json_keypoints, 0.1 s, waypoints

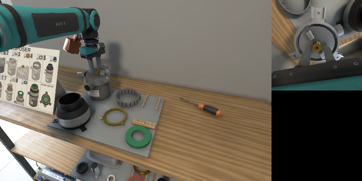R 817 11 164, 0 0 -100, -95 30 0, 34. Base. Camera 257 -358 461, 80 23 -55, 28 -96 0
{"arm": {"points": [817.3, 10.8, 283.7, 843.2, 2.5, 163.8, 791.8, 18.7, 163.7]}, "base": [0.0, 0.0, 0.000]}

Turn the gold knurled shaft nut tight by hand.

{"arm": {"points": [818.1, 10.6, 281.4, 827.5, 8.3, 161.4, 808.1, 13.0, 161.4]}}
